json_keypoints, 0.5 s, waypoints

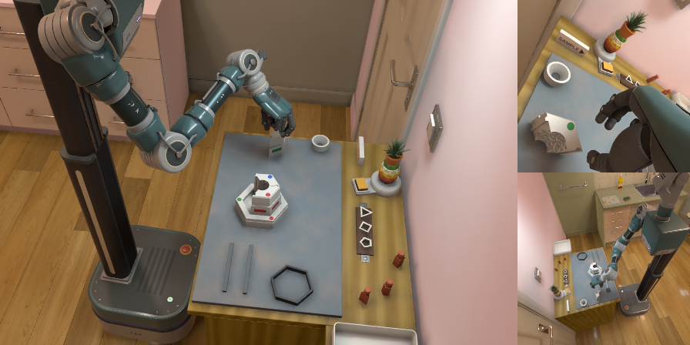R 455 96 134, -2 -8 -100, 98 -20 -1, 36, tips 15 21 125, 24 72 125, 6 72 126, -10 40 66, -22 39 59. Base. Camera 570 -993 1178, -10 66 -75, 98 17 2
{"arm": {"points": [457.7, 105.8, 253.7, 427.7, 101.5, 134.3, 482.3, 90.6, 134.0], "thumb": [14.7, 21.4, 124.6], "index": [23.9, 72.2, 125.3], "middle": [5.8, 72.0, 125.7], "ring": [-9.8, 40.4, 65.9], "little": [-21.5, 38.5, 58.9]}, "base": [0.0, 0.0, 0.000]}

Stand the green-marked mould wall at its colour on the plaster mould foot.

{"arm": {"points": [462.0, 129.9, 240.1, 436.0, 141.3, 120.3, 486.6, 118.0, 120.0], "thumb": [14.8, 21.3, 124.6], "index": [23.9, 72.3, 126.0], "middle": [5.8, 72.5, 125.7], "ring": [-9.9, 40.4, 65.2], "little": [-21.1, 38.7, 58.4]}, "base": [-0.3, 0.5, 0.000]}
